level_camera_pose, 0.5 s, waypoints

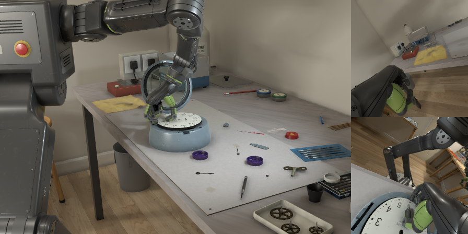R -65 488 1344, 7 100 -5, -98 6 -20, 14, tips 17 26 107, 17 65 109, 7 45 63, -10 43 56, -22 42 51. L -525 503 1689, 34 93 14, -52 31 -80, 3, tips 17 -34 107, 18 -60 107, 6 -43 74, -10 -40 66, -21 -39 59. Base. Camera 554, -1 33 94, 100 4 0
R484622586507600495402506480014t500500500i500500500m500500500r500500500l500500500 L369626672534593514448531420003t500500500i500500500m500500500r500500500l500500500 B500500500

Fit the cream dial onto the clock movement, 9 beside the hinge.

R484623586507600495402506480000t500511494i502487494r501499501 Lr500500499
